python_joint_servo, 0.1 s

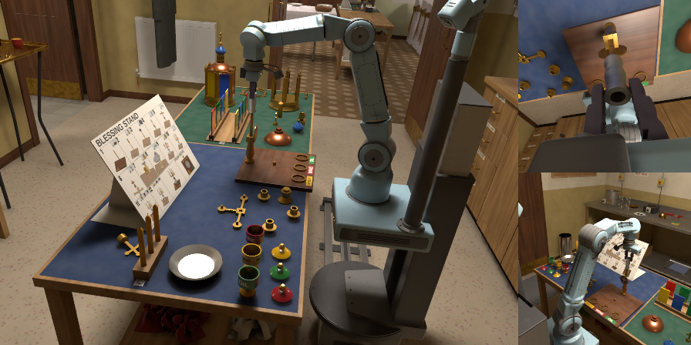R joints 18 14 22 89 -33 93 -22, 517 -11 288, 0 0 -100, -4 -100 0, 26. Torso joints 414. Base. Camera 342 1343 731, 9 -87 -48, -99 -13 6
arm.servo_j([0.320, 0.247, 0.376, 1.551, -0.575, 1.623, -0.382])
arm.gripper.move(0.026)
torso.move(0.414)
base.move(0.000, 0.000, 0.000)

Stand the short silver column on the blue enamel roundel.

arm.servo_j([0.320, 0.248, 0.375, 1.567, -0.567, 1.600, -0.370])
arm.gripper.move(0.017)
